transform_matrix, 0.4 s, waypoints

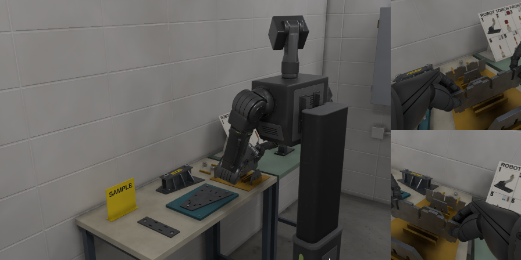R 456 -306 94, 4 46 -89, 99 9 9, 1, tips 12 32 105, 19 46 105, 6 46 106, -8 35 48, -18 35 43. L 434 -148 93, 16 -43 -89, -98 -18 -9, 1, tips 12 -32 105, 20 -46 105, 4 -46 106, -8 -35 47, -18 -35 43. Base. Camera -804 1242 870, 72 -63 -29, -67 -74 -3
right matrix: -0.123 0.992 0.040 0.456 0.882 0.091 0.463 -0.306 0.456 0.093 -0.885 0.094; gripper: 0.001; thumb: 0.012 0.032 0.105; index: 0.019 0.046 0.105; middle: 0.006 0.046 0.106; ring: -0.008 0.035 0.048; little: -0.018 0.035 0.043
left matrix: 0.121 -0.979 0.164 0.434 -0.883 -0.182 -0.432 -0.148 0.453 -0.093 -0.887 0.093; gripper: 0.001; thumb: 0.012 -0.032 0.105; index: 0.020 -0.046 0.105; middle: 0.004 -0.046 0.106; ring: -0.008 -0.035 0.047; little: -0.018 -0.035 0.043
base: 0.000 0.000 0.000

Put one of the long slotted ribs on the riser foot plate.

right matrix: -0.123 0.992 0.041 0.456 0.882 0.090 0.463 -0.265 0.456 0.093 -0.885 0.098; gripper: 0.000; thumb: 0.013 0.048 0.099; index: 0.018 0.038 0.103; middle: 0.005 0.036 0.101; ring: -0.009 0.036 0.047
left matrix: 0.121 -0.979 0.165 0.435 -0.883 -0.182 -0.433 -0.105 0.454 -0.094 -0.886 0.098; gripper: 0.000; thumb: 0.013 -0.049 0.098; index: 0.018 -0.037 0.102; middle: 0.004 -0.036 0.101
